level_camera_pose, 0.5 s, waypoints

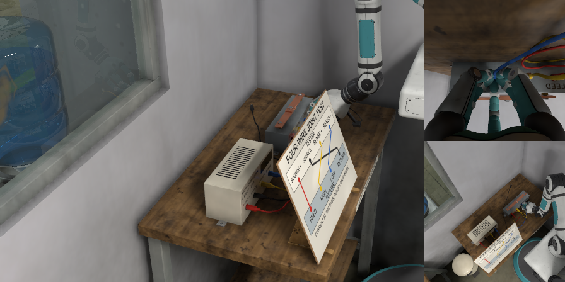R 300 1020 1830, -66 69 31, -75 -59 -30, 5, tips 0 -13 147, 13 -3 146, 7 7 146, -6 7 144, -7 -5 146. Base. Camera 1069, -2 51 86, 100 5 0
R575755708434569531425441470005t500500500i500500500m500500500r500500500l500500500 B500500500

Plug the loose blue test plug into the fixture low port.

R572756709434568531425441470026t500527481i465510471m477471469r517476476l532513470
